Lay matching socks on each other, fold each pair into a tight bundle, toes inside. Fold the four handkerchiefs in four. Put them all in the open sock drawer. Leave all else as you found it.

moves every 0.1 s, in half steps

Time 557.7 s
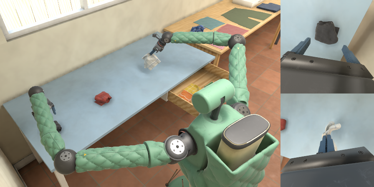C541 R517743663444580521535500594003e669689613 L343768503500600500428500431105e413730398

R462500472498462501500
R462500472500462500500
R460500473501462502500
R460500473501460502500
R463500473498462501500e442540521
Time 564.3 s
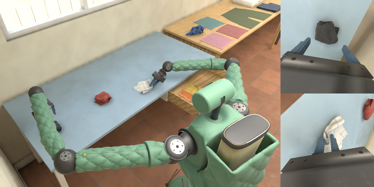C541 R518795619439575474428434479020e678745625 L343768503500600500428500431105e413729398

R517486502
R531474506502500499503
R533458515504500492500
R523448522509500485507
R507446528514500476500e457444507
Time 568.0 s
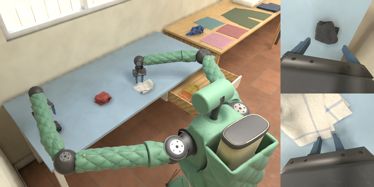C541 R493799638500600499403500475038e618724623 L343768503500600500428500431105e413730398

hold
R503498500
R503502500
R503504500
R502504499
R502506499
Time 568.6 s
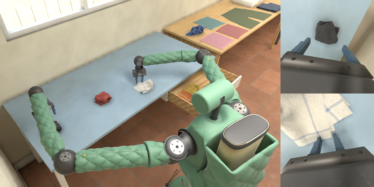C541 R493799638500600500403500475038e618724623 L343768503500600500428500431105e413730398

hold
R503504500
hold
R502504499501500502494
hold
hold
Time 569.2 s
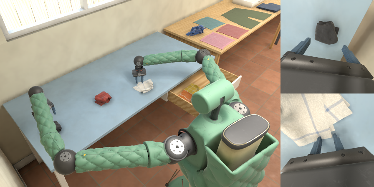C541 R493800639501600500403501475032e618724623 L343768503500600500428500431105e413730398

hold
R502504499498500501494
hold
hold
R502504499501500502500
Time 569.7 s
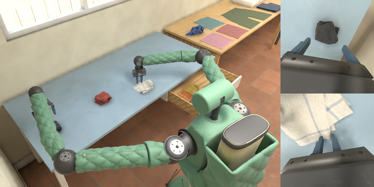C541 R493800639501600499403500475026e618724623 L343768503500600500428500431105e413730398

R502504499501500502495
hold
hold
hold
R502504499500500503495
hold
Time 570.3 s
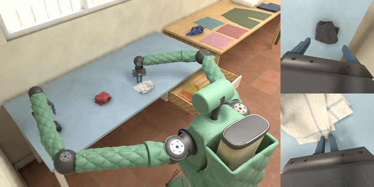C541 R493800639500600500403500475017e618724623 L343768503500600500428500431105e413730398

hold
R504502499500500500500
R503504497500500500494
R502504499
hold
hold
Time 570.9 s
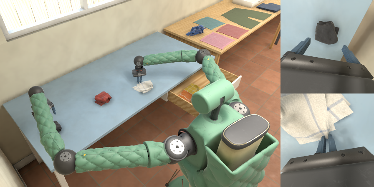C541 R493800639500600500403500475011e618724623 L343768503500600500428500431105e413730398

R502504499500500500495
R502504499500500500495
hold
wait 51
R503486497
R505464493
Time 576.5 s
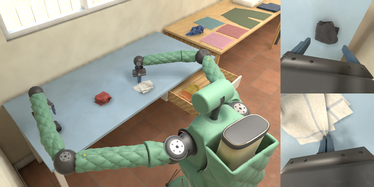C541 R493799638501600500403501475002e618724623 L343768503500600500428500431105e413730398

R507432487500500503500
R512412480
R520406474
R528412467e509458492
R529412466
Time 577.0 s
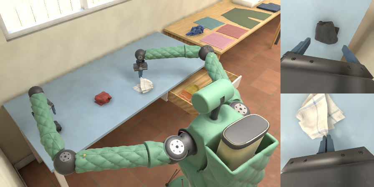C541 R496780633499600500403499475002e623714622 L343768503500600500428500430105e414730398

R526408469
R521406478500498500500
R517404486500496500500
R512402493500496500500e492464486
R511402494499496498500e487462484
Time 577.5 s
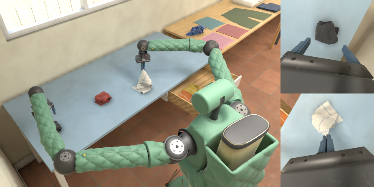C541 R501758628499600500404499473002e629703620 L343768503500600500428500430105e413730398

R508402494500496500500e483466485
R508402494500496500500e483468485
R506402498500496500500e479468484
R504400499500496500500e474466480
R497402503500494500500e465470479
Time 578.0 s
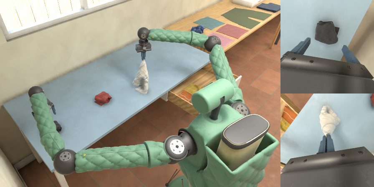C541 R502731627499600500405499469002e628692615 L343768503500600500428500431105e413730398

R488404507500492500500e454472478
R477410513500490500500e440474476
R469410519500490500500
R462414520500492500500
R459420523500492500500
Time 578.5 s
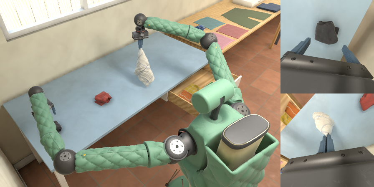C541 R495708631500600499408499462002e617684609 L343768503500600500428500430105e413729398

R467434519
R476452514503496500500
R491472508
hold
hold
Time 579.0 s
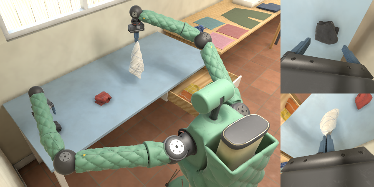C541 R489698634500600500409500459002e607681604 L343768503500600500428500431105e413729398

hold
hold
R502498499
hold
hold
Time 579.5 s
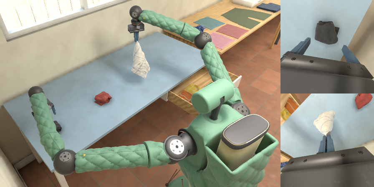C541 R489698634500600500409500459002e607681604 L343768503500600500428500430105e413729398

hold
hold
hold
hold
hold
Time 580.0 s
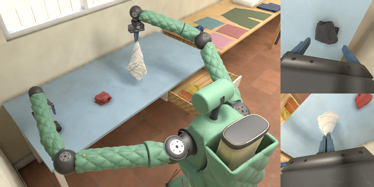C541 R489698634500600500409500459002e607681604 L343768503500600500428500431105e413729398

hold
hold
hold
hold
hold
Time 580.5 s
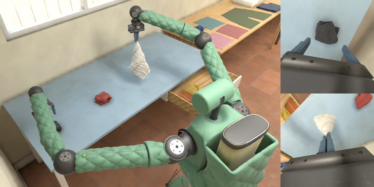C541 R489698634500600500409500459002e607681604 L343768503500600500428500431105e413729398

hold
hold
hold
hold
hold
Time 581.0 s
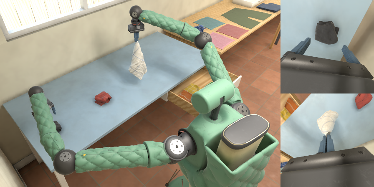C541 R489698634500600500409500459002e607681604 L343768503500600500428500431105e413729398

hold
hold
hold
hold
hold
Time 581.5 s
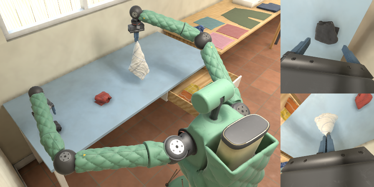C541 R489698634500600500409500459002e607681604 L343768503500600500428500431105e413729398

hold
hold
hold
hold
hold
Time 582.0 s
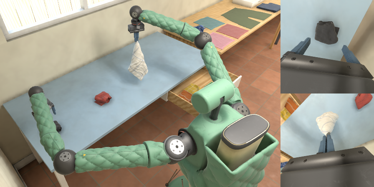C541 R489698634500600500409500459002e607681604 L343768503500600500428500431105e413729398

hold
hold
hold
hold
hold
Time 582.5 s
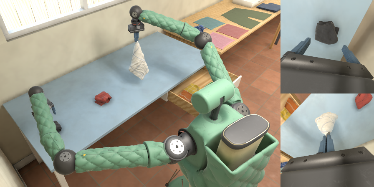C541 R489698634500600500409500459002e607681604 L343768503500600500428500431105e413729398

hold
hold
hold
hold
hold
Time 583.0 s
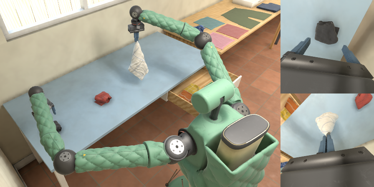C541 R489698634500600500409500459002e607681604 L343768503500600500428500431105e413729398

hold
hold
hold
R504496499498506501500 L517492505503500503496
R503496500498516501500 L530486512507502505487
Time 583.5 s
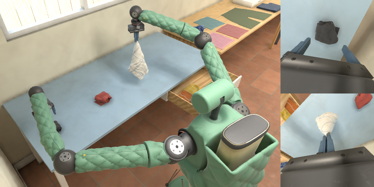C541 R489698634500600500408500460002e607681604 L344768503500600501428500431105e414730397

R503496500500526500500 L548480518509502508500
R504494499500534500500 L558478525512504508489
R503494497500538500500e477496488 L569476529512506508500
R503496500500538500500 L569478529513506507491
R502496499500538500500 L572476532515504509500
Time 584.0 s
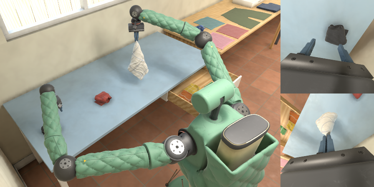C541 R489697635500600500401500485002e607678603 L356764509493599509426501433075e415732390

R501496502500538500500 L570480533513504510492
R501494502500540500500 L574480535513504510500e502500493
R503496500500538500500 L574480535513506507491e502496496
R503494497501538502500 L576480534513506507500
R502494499501538502500 L577480535513504510491
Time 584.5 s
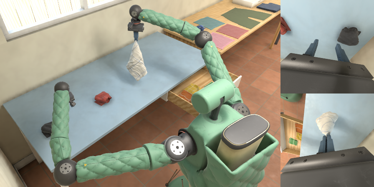C541 R488697635500600500403500523002e607677602 L376759518485596523423503437058e417732386

R502494499500538500500 L579482537513504510500
R501496502500538500500 L580482538515506509492
R501496502500538500500 L580484538513506507500
R503496500500538500500 L581484537512504508500e496492514
R503494500500538500500 L587484541516504510500e497488515
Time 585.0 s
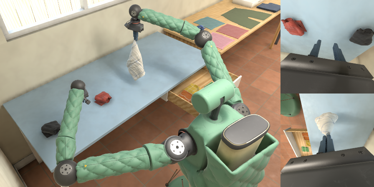C541 R487696635500600500416500555002e606675600 L396755528478591534420504440041e416732386

R503494500500538500500e477498488 L588484542517504512497
R503494500498538501500 L592486544519506511500
R502494499501536502500 L595486544518506509500
R503498500500534500500 L594490543515504509500
R502496499500532500500 L595490544515504509500
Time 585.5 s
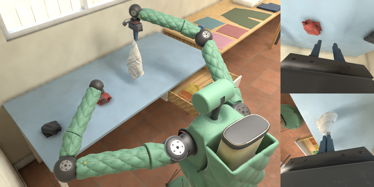C541 R487696635500600500438500579002e605673598 L419753539472583548417504444038e416730390

R501494502500534500500 L596488546516504510500e490482544
R500494500500534500500 L596488546516504510496e489480550
R502494499500534500500 L593488546518504509500e490480554
R503496500501532502500 L593488546518504509495e491478562
R503496500501534502500 L594488547516504510500
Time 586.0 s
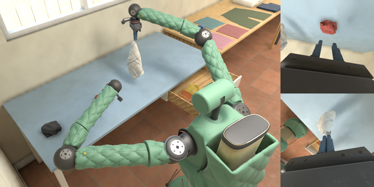C541 R487695636500600500464500593002e605671597 L443751551467572561415505447033e413725402

R503494500500536500500 L596486549516504510500
R501494502500538500500 L591488550516504510500
R500494500500538500500 L584488550519506511500e497482585
R502496499500538500500 L576488549519506511500e500482582
R502494499498538501500 L570486546519504511497e500484580
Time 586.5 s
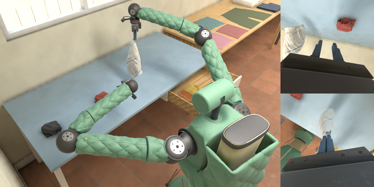C541 R486695636500600500497500600002e603670595 L465748564463559572413505451033e412718422

R503494500498538501500 L562488545515502509500e501488581
R503494500500538500500 L554490544509502508500e503486577
R501496502500538500500 L551490544508502507500e506488577
R500494500501536502500 L547490539508502507500e509488572
R502494499501538502500 L547490539507502505500
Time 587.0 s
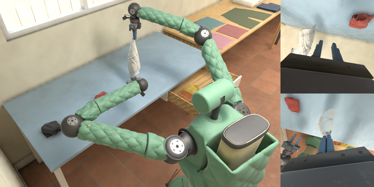C541 R486694637500600499527501596002e603668594 L477746574461550577412504453030e414713441

R503494497500538500500 L547490539507502505500
R503496500500538500500e471504490 L544490539507500505500
R501496502500538500500 L542490536507500505497
R502494499500538500500 L540490534507500505500
R503494500500538500500 L536490532505502506500e515494557
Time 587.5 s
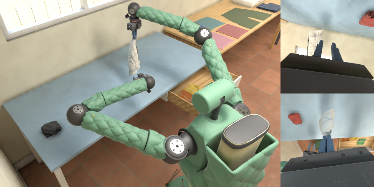C541 R485694637499600500558500581002e602666591 L488745584459543580411503454028e418711458

R503496500500538500500 L534490532505502506500e513496551
R503496500500538500500 L531490529507502505500e515498547
R502494499500538500500 L529492526507500505500e512502544
R502494499500536500500 L524492524507500505500e513502541
R502496499500530500500 L521492519507500505500
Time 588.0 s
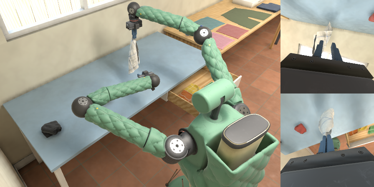C541 R485693637500600500584500554002e601664589 L496743592458537583411501455027e422708470

R503496500500522500500 L513494513
R503496500500512500500 L508494507503502503500
hold
hold
hold
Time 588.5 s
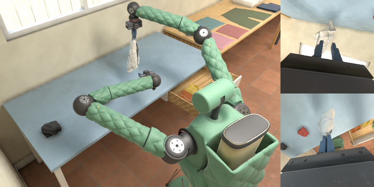C541 R485693638500600500589500545002e600663589 L498742594458534584411500455027e422708472

R504498499
hold
L504496499
L506496501
hold
